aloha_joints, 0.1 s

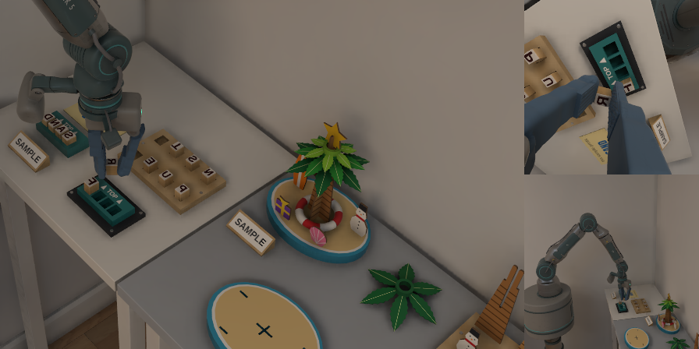R joints 3 40 113 0 26 -49, 531 -27 892, 1 0 -100, -72 70 -1, 18. Torso joints 247. Camera -76 -844 1928, 54 44 -71, 69 -72 9
[0.054, 0.699, 1.973, 0.000, 0.458, -0.855, 0.21, 0.247]

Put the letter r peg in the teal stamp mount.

[0.072, 0.678, 2.027, -0.001, 0.430, -1.314, 0.00, 0.247]
